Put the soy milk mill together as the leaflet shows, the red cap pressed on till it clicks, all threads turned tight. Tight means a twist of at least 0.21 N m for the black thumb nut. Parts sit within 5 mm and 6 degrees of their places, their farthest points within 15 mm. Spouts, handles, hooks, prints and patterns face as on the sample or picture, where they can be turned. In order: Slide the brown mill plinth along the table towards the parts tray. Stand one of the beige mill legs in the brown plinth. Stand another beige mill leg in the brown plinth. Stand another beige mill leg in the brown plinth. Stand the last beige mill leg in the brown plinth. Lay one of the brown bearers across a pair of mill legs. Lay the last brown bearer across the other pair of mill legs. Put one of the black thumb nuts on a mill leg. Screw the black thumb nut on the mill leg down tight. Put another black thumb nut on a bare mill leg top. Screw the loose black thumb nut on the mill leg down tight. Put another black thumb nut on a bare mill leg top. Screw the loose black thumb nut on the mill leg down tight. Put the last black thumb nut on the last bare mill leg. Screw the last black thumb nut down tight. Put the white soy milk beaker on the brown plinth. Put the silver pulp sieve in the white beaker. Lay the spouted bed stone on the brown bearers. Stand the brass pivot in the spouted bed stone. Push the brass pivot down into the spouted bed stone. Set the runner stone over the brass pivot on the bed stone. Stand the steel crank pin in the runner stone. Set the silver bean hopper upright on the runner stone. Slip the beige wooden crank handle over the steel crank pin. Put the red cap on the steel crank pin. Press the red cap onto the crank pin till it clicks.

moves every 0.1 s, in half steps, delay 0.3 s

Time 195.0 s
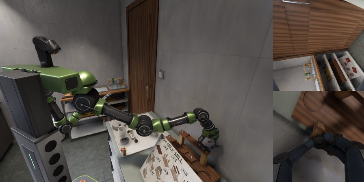C521 R613656405499600500418499558018t500483643i512518646m488518646e514615417 L428651564567533567474594480126t500603627i512398629m488398629e345667481

Rt500507498i500494498m500493498
R496496500t500499500i500501500m500501500
R496496500500474500500t500499500i500502500m500502500
R498496500500436500500t500498500i500503500m500503500
R496498500500400500500
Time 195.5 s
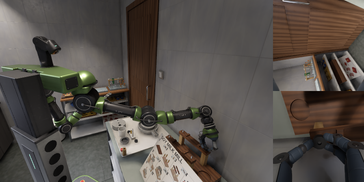C521 R613656405500600500461500592019t500482644i512518646m488518646e519604419 L428651564567533567474594480126t500603627i512398629m488398629e345667481

R496496500500380500500
R496496498500394498500t500501499i500499500m500499500
R498496496500430498500
R498496498500466498500t500502499
R498498500
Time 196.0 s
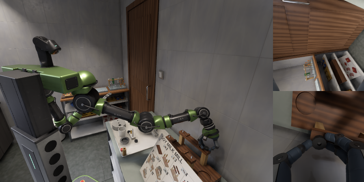C521 R613655405499600500414499550025t500479644i512521646m488521646e513618415 L428651564567533567474594480126t500603627i512398629m488398629e345667481

Rm500498499
Rt500502500
Rt500501501i500498500m500497500
Rt500510497i500491497m500490497
Rt500513495i500488496m500488496
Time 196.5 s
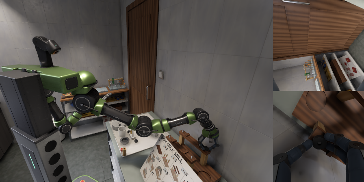C521 R613655405500600500407500537023t500480644i512520646m488521646e512620414 L428651564567533567474594480126t500603627i512398629m488398629e345667481

Rt500514494i500489496m500487496
R496496498500522500500t500516493i500488496m500486495
R496496498500564500500t500518492i500486495m500484494
R496498498500602500500
R496498500500624500500i500486495m500483494
R496498500498608498500t500520491i500483494m500481493
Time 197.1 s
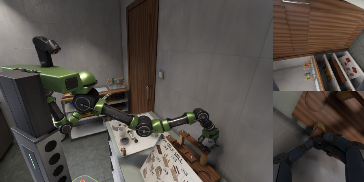C521 R613656405500600500412500548019t500482643i512517645m488519646e513618415 L428651564567533567474594480126t500603627i512398629m488398629e345667481

R496498498498570498500t500523489i500481493m500479492
R498498498498534498500t500512496i500490497m500489497
R498496498t500499500i500501500m500501500
R498496500500482500500t500498500i500502500m500502500
R496496500500442500500t500498500i500503500m500502500
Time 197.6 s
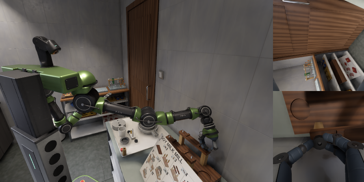C521 R613656405500600500460500592018t500482643i512517645m488519645e519604419 L428651564567533567474594480126t500603627i512398629m488398629e345667481

R496498500500406500500
R496496500500384500500i500501500m500501500
R498496500500388498500t500502500i500499500m500499500
R498496498500422498500
R496498498500458498500t500503499
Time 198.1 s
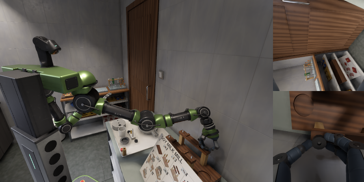C521 R613656406499600500426499567024t500479643i512520645m488521646e514615417 L428651564567533567474594480126t500603627i512398629m488398629e345667481

Rt500503499
Ri500498500
Ri500497499
Rt500503500i500496499m500496499
Rt500512497i500489497m500488497
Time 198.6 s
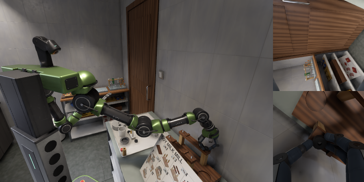C521 R613656406500600500407500536023t500480643i512520646m488521646e512620414 L428651564567533567474594480126t500603627i512398629m488398629e345667481

Rt500521491i500483494m500481493
hold
R498496498500516500500t500520491i500484494m500482494
R498496498500556500500t500518492i500485495m500483494
R496498498500594500500t500517493i500486495m500484494
R496498500500620500500t500516494m500485495
R496498500498614500500t500518493i500485495m500483494
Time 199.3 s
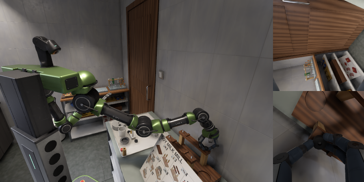C521 R613656405500600500415500552018t500482643i512517645m488519646e512619415 L428651564567533567474594480126t500603627i512398629m488398629e345667481

R498498498498580498500t500520491i500483494m500481493
R496498498498542498500t500513495i500490496m500489496
R496498498t500502499i500498499m500498499
R496496500500488500500t500499500i500501500m500501500
R498496500500450500500t500498500i500503500m500502500
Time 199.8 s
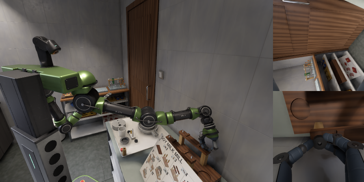C521 R613656405500600500460500592018t500482643i512517645m488519646e519604419 L428651564567533567474594480126t500603627i512398629m488398629e345667481

R498498500500412500500t500498500m500502500
R496498500500386500500
R496496500500384498500t500501500i500499500m500499500
R498496498500414498500m500499500
R498496498500452498500t500503499
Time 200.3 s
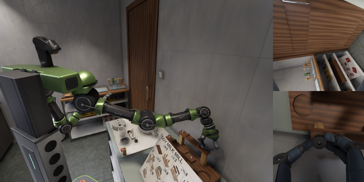C521 R613656406499600500428499569025t500479644i512520645m488521646e515614417 L428651564567533567474594480126t500603627i512398629m488398629e345667481

hold
hold
hold
Rt500501501i500498500m500497500
Rt500510497i500490497m500489497
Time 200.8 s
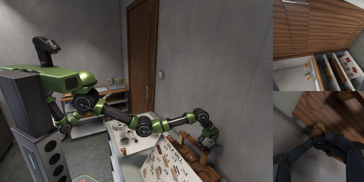C521 R613656406500600500407500537023t500480643i512520646m488521646e512620414 L428651564567533567474594480126t500603627i512398629m488398629e345667481

Rt500519492i500483494m500482494
Rt500521490i500483493m500482493
R496496498500510500500t500521491i500484494m500482493
R496496498500546500500t500518493i500485495m500483494
R496498498500588500500i500486495
R498498500500616500500t500517493m500484494
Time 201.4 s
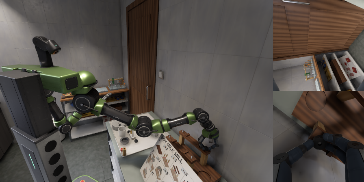C521 R613656405500600500408500540018t500482643i512517645m488519646e512620414 L428651564567533567474594480126t500603627i512398629m488398629e345667481

R498498500498618500500t500516494i500487496m500485495
R496498498498586498500t500518493i500486495m500483494
R496498498498548498500t500514495i500489497m500487496
Rt500504499i500497499m500496499
R496496500500498500500t500499500i500501500m500501500
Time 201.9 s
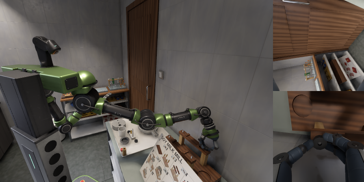C521 R613656405500600500457500590019t500482643i512517645m488519646e518606419 L428651564567533567474594480126t500603627i512398629m488398629e345666481

R496496500500460500500t500498500i500502500m500502500
R498498500500420500500t500498500i500502500m500502500
R498498500500388500500
R498496498500376500500
R498494498500404498500
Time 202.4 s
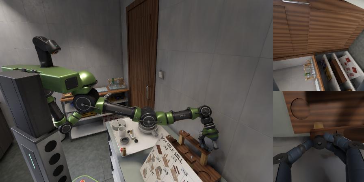C521 R613656405500600500444500583024t500479644i512519646m488521646e517610418 L428651564567533567474594480126t500603627i512398629m488398629e345667481

Rt500500499
R498496500500482498500
hold
R496498498
R496498498t500497503i500499501m500498501
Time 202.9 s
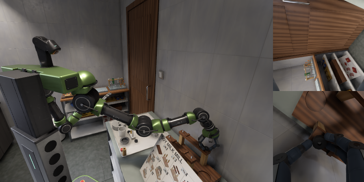C521 R613655406500600500407500537025t500479643i512520646m488522646e512619414 L428651564567533567474594480126t500603627i512398629m488398629e345667481

R496498500t500499503m500497501
R498498502500502500500t500500502m500497500
R498498502500534500500t500502500i500498500m500497499
R496498500500576500500t500516494i500487496m500486495
R496498500500610500500t500524489i500480492m500480492
R496498498500622500500t500521491i500482493m500484494
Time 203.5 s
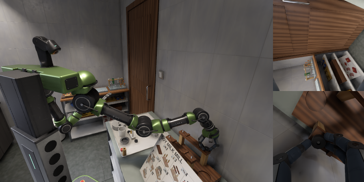C521 R613656406500600500409500541025t500477645i512519647m488519647e512619415 L428651564567533567474594480126t500603627i512398629m488398629e345667481

R496496496498598498500t500518493i500483494m500487495
R496496496498560498500t500514495i500486495m500489496
R496496496498526498500t500506498i500494498m500495498
R496494496500506500500t500499500i500501500m500501500
R496494498500470500500t500498500i500502500m500502500
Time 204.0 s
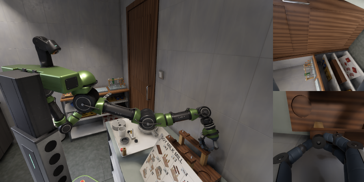C521 R613656405500600500458500591019t500480644i512518646m488516645e519605419 L428651564567533567474594480126t500603627i512398629m488398629e345667481

R496496498500430500500t500497500i500503500m500503500
R496498500500396500500
R496496500500380500500t500500499i500500499m500501500
R498496498500398498500t500503500
R498496498500434498500m500499500
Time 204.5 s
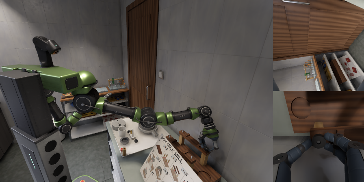C521 R613656405500600500435500576026t500477644i512521646m488519646e516613418 L428651564567533567474594480126t500603627i512398629m488398629e345667481

R498498498500470498500i500500501
hold
R496498498t500502499
Rt500499501m500501501
R496498498500500500500t500504499i500495498m500497499
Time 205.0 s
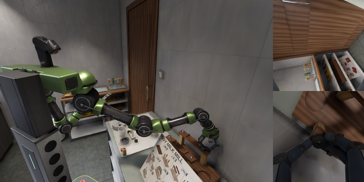C521 R613656405500600500407500537024t500479645i512521646m488519646e512619414 L428651564567533567474594480126t500603627i512398629m488398629e345667481

Rt500511497i500490497m500491498
Rt500512496i500489497m500490497
Rt500513495i500489496m500490497
R496496500500526500500t500514495i500488496
R496498498500568500500m500489497
R496498500500606500500t500513496m500490497
R496498500500624500500t500512496i500489497m500491497
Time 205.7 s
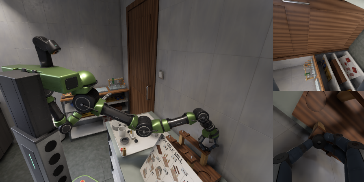C521 R613656405500600500408500539020t500481644i512519646m488517646e512619414 L428651564567533567474594480126t500603627i512398629m488398629e345667481

R496498498498604498500t500511496
R496498498498566498500i500490497
R496498498498530498500t500506499i500495499m500496499
R496496498500510500500t500499500i500500499m500501500
R496496498500478500500t500498500i500502500m500502500
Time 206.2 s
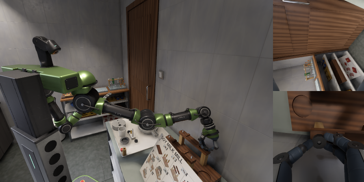C521 R613656405500600500454500589020t500481644i512519646m488517646e518605419 L428651564567533567474594480126t500603627i512398629m488398629e345667481

R498498500500438500500t500497500i500503500m500503500
R498498500500402500500i500503500m500503500
R496496500500382500500t500498500
R498494498500392498500t500501500i500501500
R498496498500426498500t500501500m500501500
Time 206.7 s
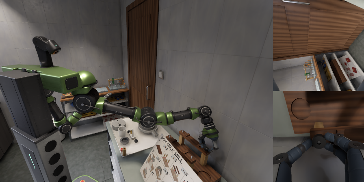C521 R613656405500600500444500583025t500478645i512521646m488520646e516612418 L428651564567533567474594480126t500603627i512398629m488398629e345667481

R498496498500462498500t500501500
hold
hold
hold
Rt500501500i500499500m500499500
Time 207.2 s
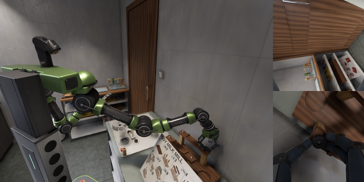C521 R613655405500600500407500537027t500478645i512523646m488522646e512620414 L428651564567533567474594480126t500603627i512398629m488398629e345667481

Rt500512496i500490497m500491497
Rt500524489i500480493m500481493
Rt500533481i500473488m500473488
Rt500527486i500477491m500478491
Ri500476490m500477491
R496496500500520500500
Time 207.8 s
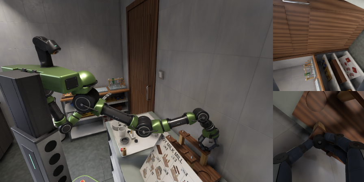C521 R613656405500600500407500536019t500482643i512520646m488518645e512620414 L428651564567533567474594480126t500603627i512398629m488398629e345667481

R496498500500560500500
R496498498500598500500m500478491
R496498498500622500500t500525488i500477491
R498498498498610498500
R498498498498576498500
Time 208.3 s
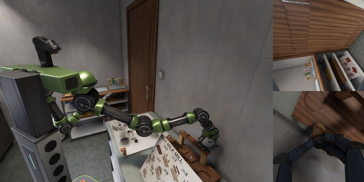C521 R613656405499600500415499553018t500483643i512519645m488518645e514616416 L428651564567533567474594480126t500603627i512398629m488398629e345667481

R496498498498538498500t500514495i500487496m500488496
R496496498t500501500i500499500m500499500
R496496500500486500500t500499500i500501500m500501500
R498496500500446500500t500498499i500503500m500502500
R496498500500408500500
